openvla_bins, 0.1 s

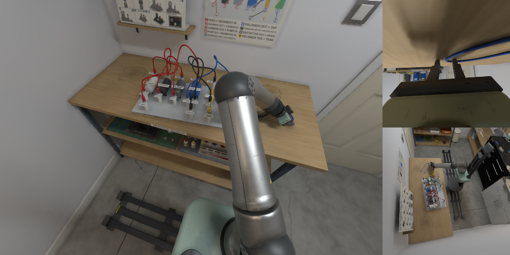R 514 -35 778, 78 34 52, -4 -81 59, 30. Base. Camera 1421, 0 -59 -80

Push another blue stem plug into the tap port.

127 128 127 128 128 128 70 128 128 128
